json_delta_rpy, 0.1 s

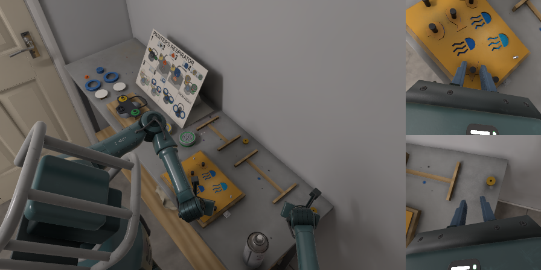R 630 -173 75, 51 26 -82, 46 -89 0, 30. L 402 79 38, 45 36 -82, 62 -79 0, 30. Base. Camera 83 -343 1049, 39 51 -77, 79 -62 0

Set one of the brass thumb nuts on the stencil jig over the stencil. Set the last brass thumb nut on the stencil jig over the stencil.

{"left": {"position": {"x": -0.8, "y": 0.3, "z": 0.7}}}
